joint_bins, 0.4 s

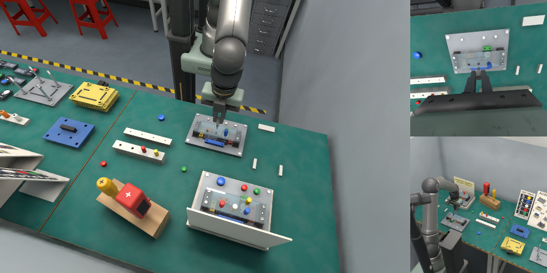R joints 69 23 -10 113 5 44 9, 143 -447 953, -1 0 -100, 100 -1 -1, 11. Torso joints 520. Base. Camera 184 -849 1440, -11 55 -83, 97 26 4

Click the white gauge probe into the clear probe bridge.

129 140 129 133 132 112 125 1 128 128 128 128
